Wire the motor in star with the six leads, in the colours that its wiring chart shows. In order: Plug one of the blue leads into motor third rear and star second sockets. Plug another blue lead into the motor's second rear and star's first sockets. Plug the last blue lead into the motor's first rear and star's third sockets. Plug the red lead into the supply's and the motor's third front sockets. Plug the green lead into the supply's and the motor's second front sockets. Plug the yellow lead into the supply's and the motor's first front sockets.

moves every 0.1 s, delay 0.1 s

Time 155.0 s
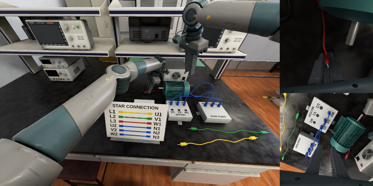C541 R566571374525597507470501595023e609514309 L517637413482598510526514404012e475560340

R479500511 L452492483498500499500
R470500516 L443494479497499498500
R465502519 L438497476496499498500
R462505522 L437498476496499498500
R460509524 L437499476495500499500
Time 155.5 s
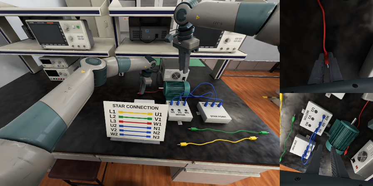C541 R558572379525597507470501595023e601514314 L499635407483598509526513404012e447554346

R458512525 L437499476495499499500
R455518526 L437499476
R454523527 L437499476496499499500
R454530526 L438500477496500499500
R456536525501500500500 L439500477496500499500
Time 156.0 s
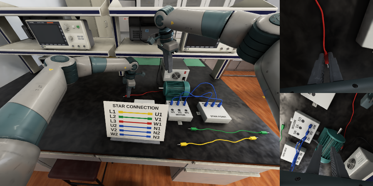C541 R541578390525597506470501596023e581519323 L473635397485599504527508404012e418551343

R461543523 L441500478497500499500e449497483
R465548520 L443499479497500500500
R471553517 L446499480497500500500
R476556514501500500500 L449499481
R480559511 L452500482498499500500
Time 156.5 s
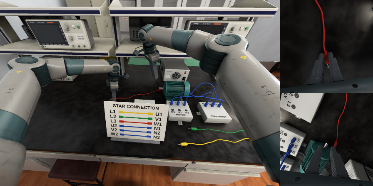C541 R524596400525597506471501596023e561532329 L449636389486599499527503404012e395550335

R482559509 L454499482498499499500
R485555508501500500500 L458499484
R487548506 L464499486498500500500
R492532504 L476499490
L488499494
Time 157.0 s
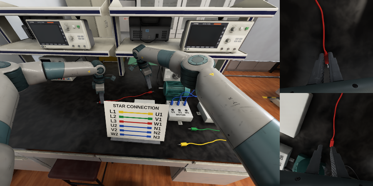C541 R516620405526596506471501596023e549548331 L430636382488599497528500404012e379550326

hold
hold
R501499498
hold
hold
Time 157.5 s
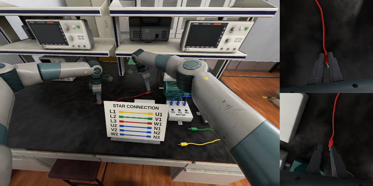C541 R515624406526596507471501596023e547551331 L426636381487599496527500404012e377550324

hold
R503499497 L502498499
hold
hold
R501498498
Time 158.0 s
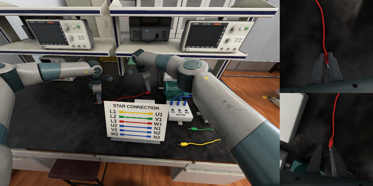C541 R516624405526596507471501596023e547551331 L427636381487599496527500404012e377550324

hold
L501499499
hold
R500504501
R499515507500498500500
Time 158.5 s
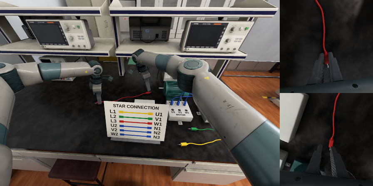C541 R516624406526596507471501596023e547550331 L427636381487599496527500404012e377550325

R498524510500497500500
R498528507
R499525503
R500522499501499500500 L501498499
R502516498
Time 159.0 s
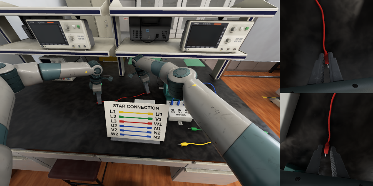C541 R515634409525596507468501595023e540558330 L427636381487599496527500404012e377550324

hold
hold
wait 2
R501500497
R501500497500500500477
hold
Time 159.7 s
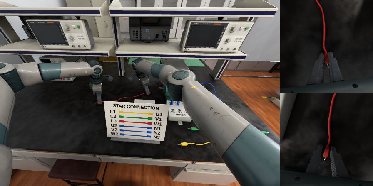C541 R515637409525596508468501595023e540560330 L427636381487599496527500404012e377550325

hold
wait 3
R500489494499503504500 L502489499501500496500
R499478491498506508500 L504479500502501492500
R497466484496511514500 L507470500504501485500
R492459475495514519500 L510467500506502480500
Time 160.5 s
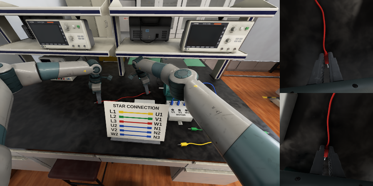C541 R514636408524597507469500595012e543558330 L427635381489599496527499404012e375550323

R489456466495517523500 L515468500507502476500
R486454459496519526500e578475498 L518470500507502473500
R485454455497520528500 L522474500507502472500
R485456452498520529500 L523476500507502472500e476511475
R486461454499519530500 L524480499507502472500e479513477
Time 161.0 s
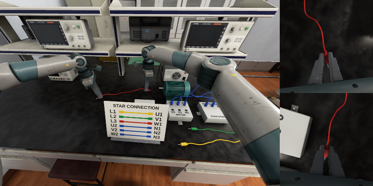C541 R509618396492600501494499600012e571547331 L433621382524597505524500403012e363551312

R488466458500518529500 L523482498506502473500
R491473466501516526500 L521485497505502475500
R493479474502513522500 L517488497504502479500
R496488484501509515500 L511492498503501486500
hold
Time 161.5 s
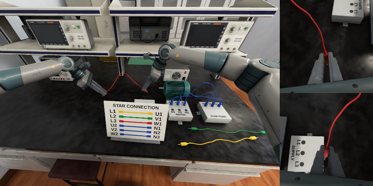C541 R504605380457590509520500598012e602548323 L442614381557581512521499402012e355556303

R499497497500501503500 L502498499501500498500
hold
hold
R501499498
hold
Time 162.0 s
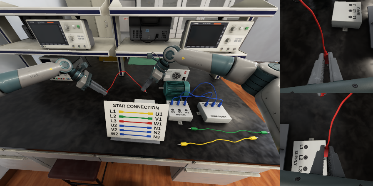C541 R504603378451586511523501597012e606549321 L443613381562577513521499402012e354558301

B497495492
B490484476
B482472458
B477463446
B475460441
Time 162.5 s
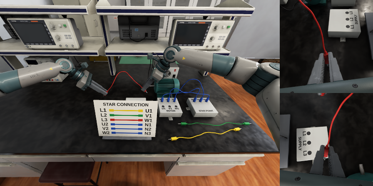C541 R505603378452587510523501597012e604549323 L444614380563577512520499402012e352557299

B476463444
B481471455
R494500500 B488482472
hold
hold
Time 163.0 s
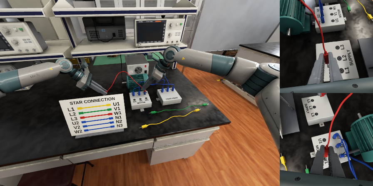C541 R503603379450586511523501597012e604549322 L442613382561578513521500402012e352558303

hold
hold
hold
hold
hold
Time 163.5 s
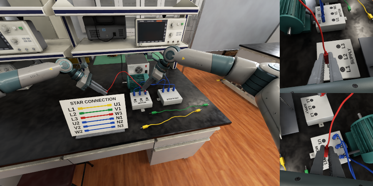C541 R504603378451587511523501597012e606549321 L443613381562577513521500402012e354558302

hold
R500499499
hold
hold
R502497496502504506500 L506496497501501495500
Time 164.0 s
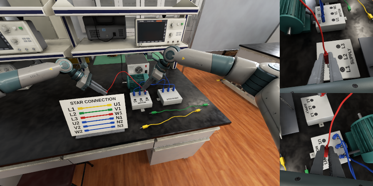C541 R504603378451587511523501597012e606549321 L443614381562577513521499402012e354558302

R502496495503508511500 L510494495503501489500
R504498494506512518500 L513493492504501482500
R507500496507514522500 L516492489505502478500
R511506498509515525500 L517494487505502475500
R513511502511516525500 L518496486505502474500
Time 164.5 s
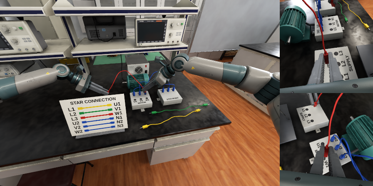C541 R505603377437574524536501593012e617555316 L448611379577563514518500402012e351562298

R513514504512515524500 L517499486504502474500
R512514506512514523500 L516500488504502476500
R509512506512513521500 L515501490504501478500
R507511506511512519500 L514502493503501479500
R503508506511511516500 L514504494503501481500
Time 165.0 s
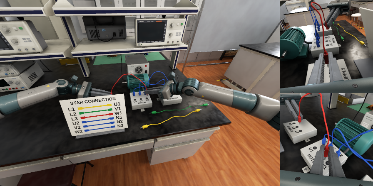C541 R510609380425545549555501583012e631576302 L454612374594532515516500401012e349573292

R502506507511510514500 L513504497503501483500
R501503505508507510500 L510503498502501488500
hold
R501499500502502502500
hold
